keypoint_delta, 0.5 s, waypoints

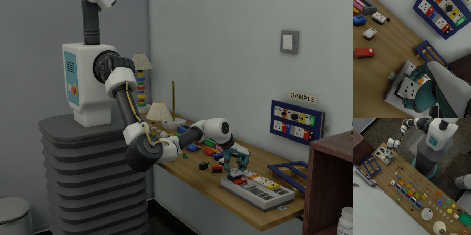R 221 607 1398, 0 100 0, 84 0 55, 43, tips 15 15 124, 23 73 125, 6 73 125, -10 43 56, -22 42 51. Base. Camera 682, 0 27 96, 100 1 0

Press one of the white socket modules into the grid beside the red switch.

R500513499513500509489500493t502519496i499490498m499491498r500500500l500500500 B500500500
